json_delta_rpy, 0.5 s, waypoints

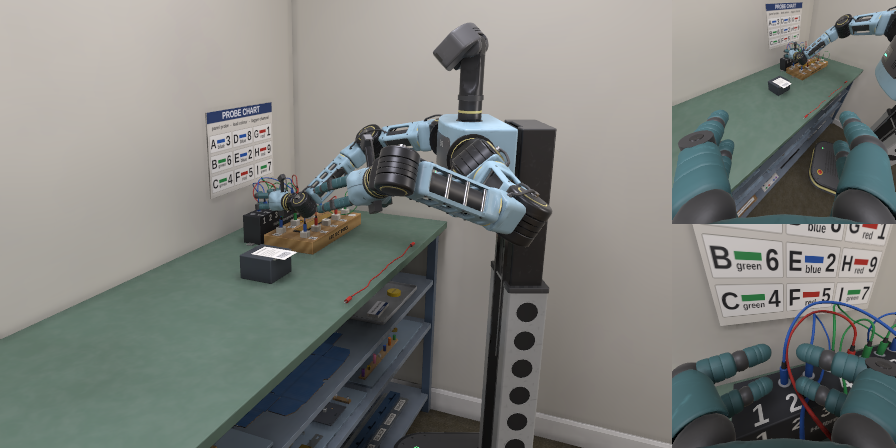R 666 -481 156, 71 -70 -6, -70 -71 0, 21, tips 19 -18 109, 19 18 110, -19 19 109, -19 -19 109. L 362 461 392, 31 -86 -40, -94 -34 0, 112, tips 19 66 131, 19 -66 131, -19 -66 131, -19 66 131. Base. Camera 377 1644 685, 1 -96 -28, -100 -1 0

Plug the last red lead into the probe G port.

{"right": {"position": {"x": -41.6, "y": 39.9, "z": 160.4}, "rotation": {"roll": -0.2, "pitch": -0.1, "yaw": -0.2}, "grip": 0.18, "thumb": {"thumb_x": 0.0, "thumb_y": 0.1, "thumb_z": 0.0}, "index": {"index_x": 0.0, "index_y": -0.1, "index_z": 0.1}, "middle": {"middle_x": 0.0, "middle_y": 0.0, "middle_z": 0.1}, "ring": {"ring_x": 0.0, "ring_y": -0.4, "ring_z": 0.4}}, "left": {"position": {"x": -0.4, "y": 0.1, "z": 0.1}, "rotation": {"roll": 0.1, "pitch": 0.0, "yaw": 0.0}, "thumb": {"thumb_x": 0.0, "thumb_y": 0.1, "thumb_z": 0.0}}, "base": {"forward": 0.0, "left": 0.1, "turn_left": 0.0}}
